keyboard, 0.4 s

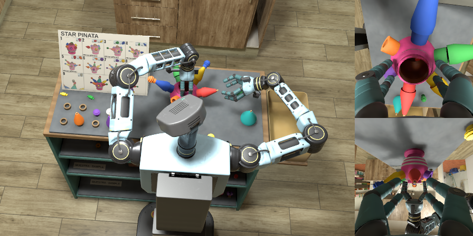R 283 1513 1091, -86 48 14, -16 0 -99, 48, tips 19 -33 131, 19 32 131, -19 32 131, -19 -32 131. L 99 1532 1119, 0 100 0, -2 0 100, 84, tips 19 50 131, 19 -50 131, -19 -50 131, -19 49 131. Base. Camera 2566, 3 85 52, 100 -4 0

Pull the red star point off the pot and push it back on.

R> a6 f3 w1
